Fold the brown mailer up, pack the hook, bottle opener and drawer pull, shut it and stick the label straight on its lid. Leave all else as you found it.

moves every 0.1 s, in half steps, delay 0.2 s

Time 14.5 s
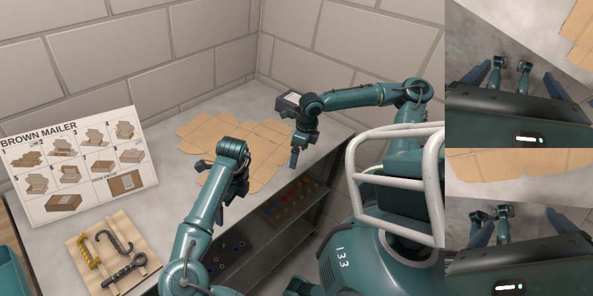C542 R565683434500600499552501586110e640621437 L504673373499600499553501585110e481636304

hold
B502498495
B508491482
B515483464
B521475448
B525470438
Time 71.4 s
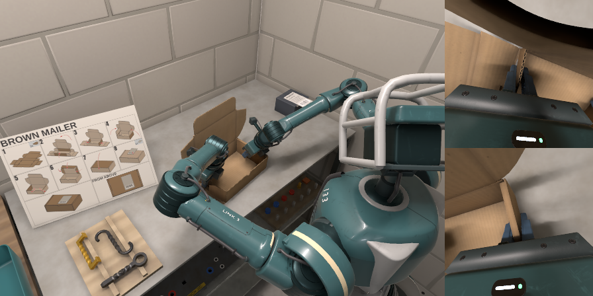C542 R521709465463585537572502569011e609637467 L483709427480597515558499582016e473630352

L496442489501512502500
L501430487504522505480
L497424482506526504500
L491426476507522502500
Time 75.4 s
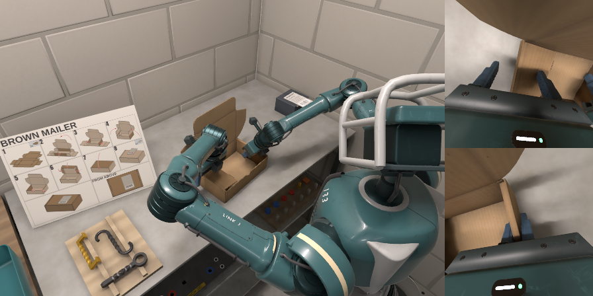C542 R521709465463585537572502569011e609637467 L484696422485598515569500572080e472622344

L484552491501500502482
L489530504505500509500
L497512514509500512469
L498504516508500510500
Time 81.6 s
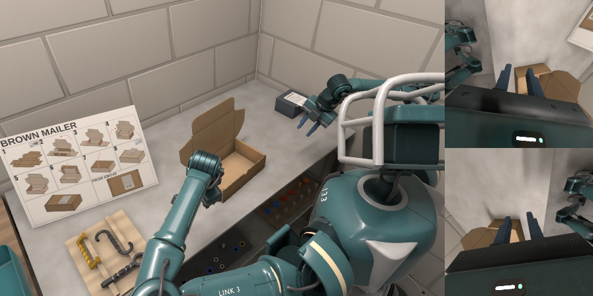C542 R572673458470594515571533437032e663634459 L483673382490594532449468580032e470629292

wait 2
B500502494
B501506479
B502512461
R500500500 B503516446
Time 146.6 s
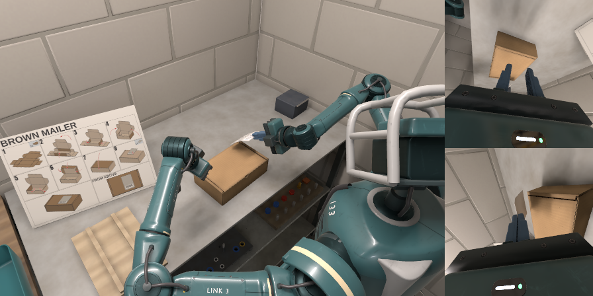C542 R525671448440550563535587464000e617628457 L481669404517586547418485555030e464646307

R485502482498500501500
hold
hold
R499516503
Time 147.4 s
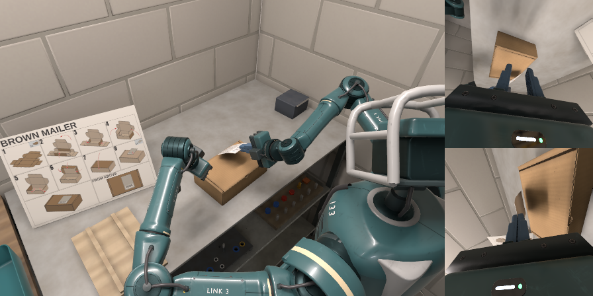C542 R515675437440550562534586463000e601628453 L481669404517586547418485555030e464646307

R512528487
R510526487
R509526490
R509526490
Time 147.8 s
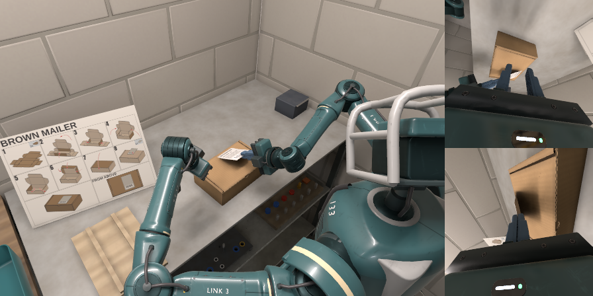C542 R517682436440550562534586463000e599631453 L481669404517586547418485555030e464646307

R510524492
R506522493
R504522494
R503514497
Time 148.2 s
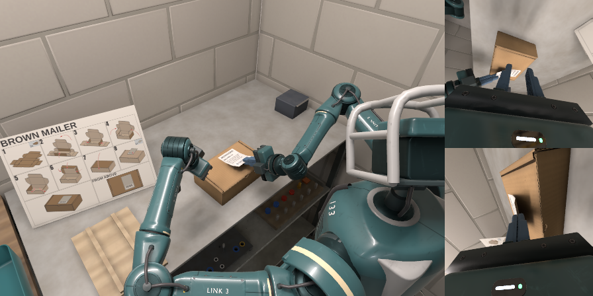C542 R519687434440550562534586463000e598634453 L481669404517586547418485555030e464646307

hold
hold
R500500500500500500510
hold
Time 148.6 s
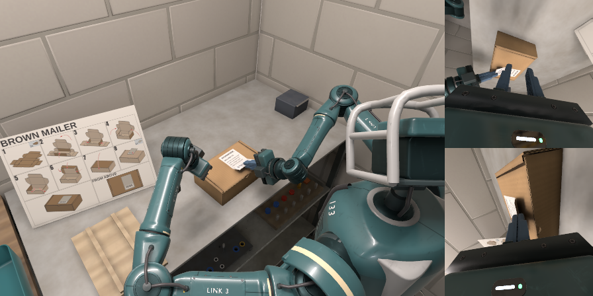C542 R519690433440550563534587463000e597636453 L481669404517586547418485555030e464646307

hold
hold
R506500493
R518500480
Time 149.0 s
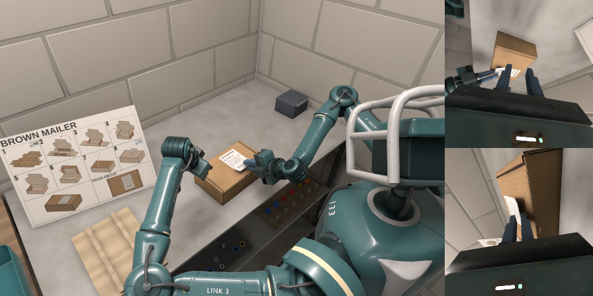C542 R519690433440550563534587463010e597636453 L481669404517586547418485555030e464646307

R527500470e492492495
R529498469
R519492482491500488497
R504480499472500472500
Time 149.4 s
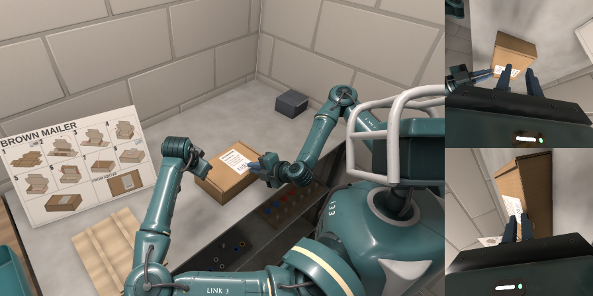C542 R523690429440550562534587464010e596636453 L481669404517586547418485555030e464646307

R489478515459500460500
R477486524454500458500
R469498531453500456500
R467504532453500456500
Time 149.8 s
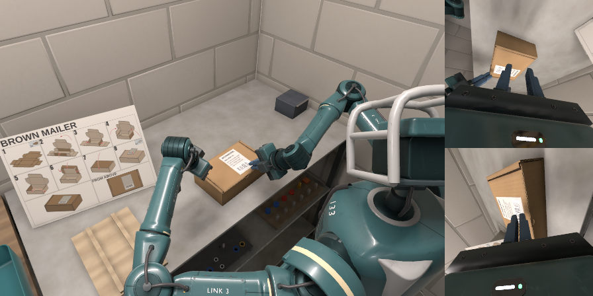C542 R523687429453573550551568447005e601632454 L481669404517586547418485555030e464646307

R469506531453500456500
R470504533454500458500
R473512530458500463500
R480528521468500472500
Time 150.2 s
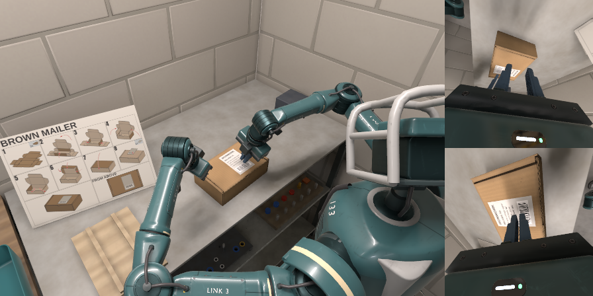C542 R516687436481596520566528430005e598634453 L481669404517586547418485555030e464646307

R490538513480500482500
R496534506493500492500
R499522503499500498500
hold
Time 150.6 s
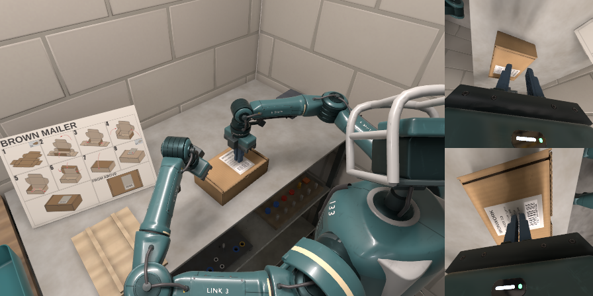C542 R513693440500600499569500428005e588640450 L481669404517586547418485555030e464646307

hold
hold
R501494502
R501484502500500500540
R500484500500500500540
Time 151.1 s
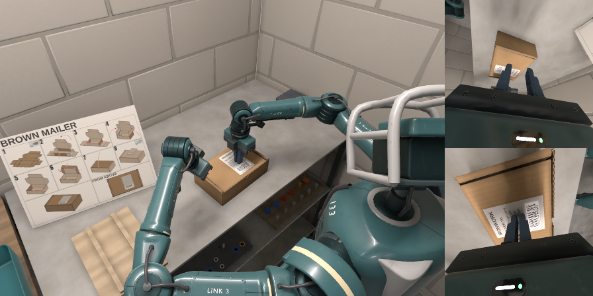C542 R513694440500600500569500428005e587641450 L481669404517586547418485555030e464646307

R500492500500500500540
R500498500500500500540
R500500500500500500539
hold
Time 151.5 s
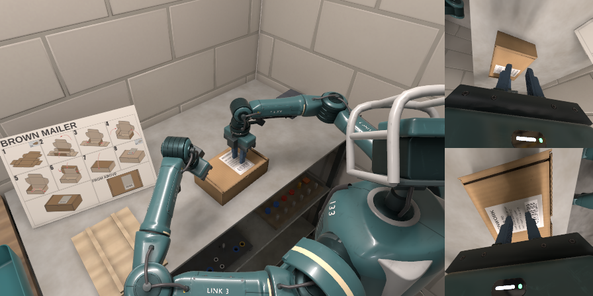C542 R513691440500600499569499428031e587640449 L481669404517586547418485555030e464646307

hold
hold
hold
hold
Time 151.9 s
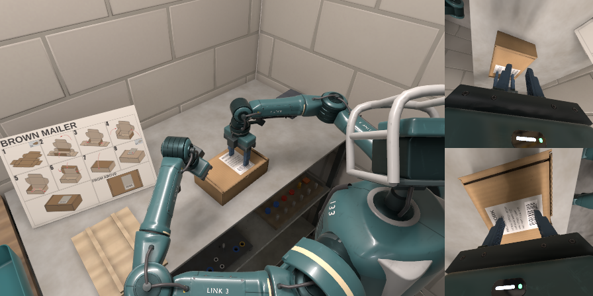C542 R513691440500600500569499428066e587640449 L481669404517586547418485555030e464646307

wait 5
R500506500
R500512500
R500516500
R500514500
R500510500
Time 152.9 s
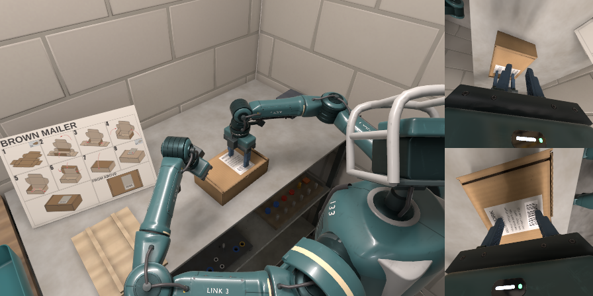C542 R513693440500600499569499428066e587640449 L481669404517586547418485555030e464646307

hold
hold
R501480502
R505452502498500501500
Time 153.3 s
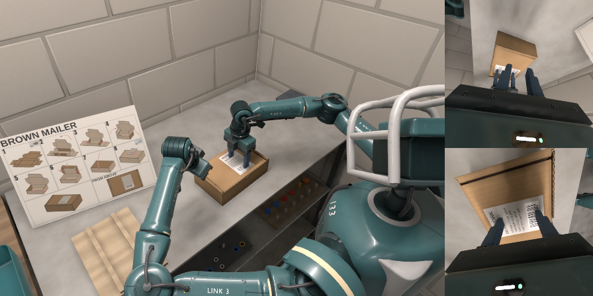C542 R513694440499600500569501428066e587641450 L481668404517586548418485555030e464646307

R521434511495500510500
R544440519492502518500
R564450531491504527500
R571460534489504532500
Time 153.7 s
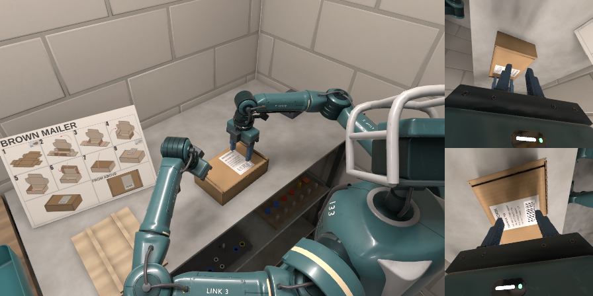C542 R516684441495600498569502428066e591637451 L480669404517586548418485555030e464646307

R577462537488502535500
R578462536487502533500
R578462536487504533500
R571464534489504532500
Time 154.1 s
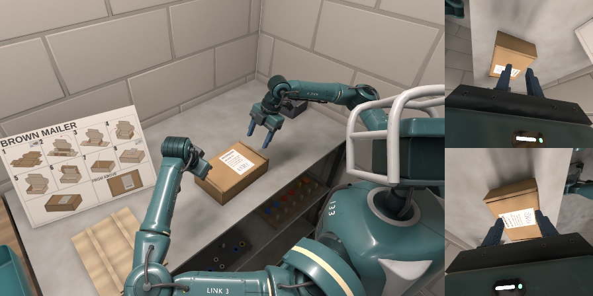C542 R531675449472595491565512425066e616639460 L481669404517586548418485555030e464646307

R545476523493502520500
R516492509
hold
hold
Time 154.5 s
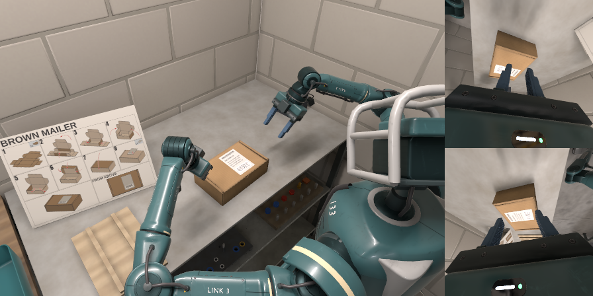C542 R543669455454588486561519423066e639644461 L481668404517586547418485555030e464646307

hold
hold
hold
hold
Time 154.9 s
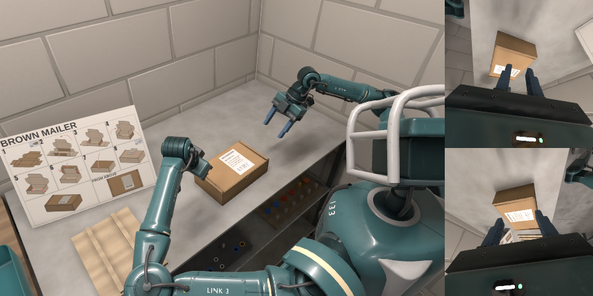C542 R543669455455588485561518423066e639644461 L481669404517586547418485555030e464646307

hold
hold
hold
hold
